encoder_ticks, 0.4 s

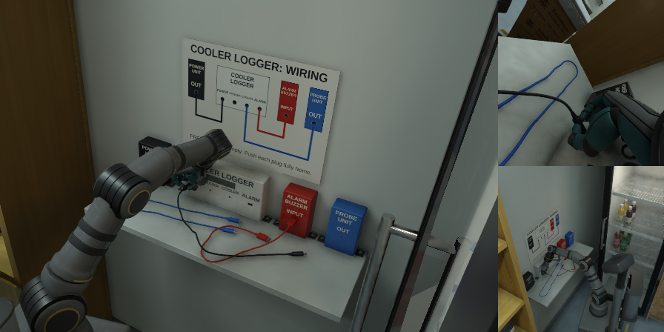R joints 41 32 23 71 28 76 -112, 538 -107 45, 24 -5 -97, 18 98 0, 3, tips 15 28 91, 15 47 91, 6 38 53. Torso joints 448. Base. Camera -459 -454 746, 85 15 -51, 21 -97 7
2510,2413,2307,2852,2364,2910,775,3,15,28,91,15,47,91,6,38,53,448,0,0,2048

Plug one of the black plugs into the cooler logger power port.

2510,2414,2307,2850,2364,2910,775,0,15,37,87,17,38,86,6,38,53,448,0,0,2048
